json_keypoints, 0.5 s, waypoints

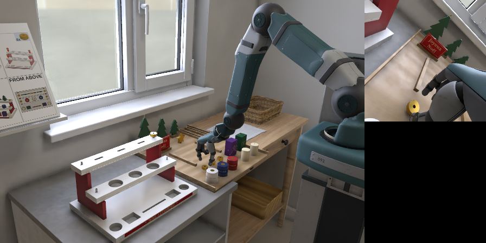R 16 -499 850, 0 0 -100, -12 -99 0, 24, tips 15 19 124, 16 74 125, 6 44 74. Base. Camera 935 196 1439, -70 -63 -35, -68 73 3
{"arm": {"points": [15.8, -498.8, 969.8, 18.1, -477.0, 849.7, 12.9, -521.2, 849.8], "thumb": [14.8, 19.3, 124.2], "index": [15.5, 73.8, 125.4], "middle": [6.3, 43.7, 74.1]}, "base": [0.0, 0.0, 0.000]}

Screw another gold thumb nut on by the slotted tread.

{"arm": {"points": [16.1, -499.8, 944.0, 18.0, -478.1, 824.0, 12.8, -522.0, 824.1], "thumb": [15.0, 19.6, 124.2], "middle": [6.3, 43.3, 73.6]}}
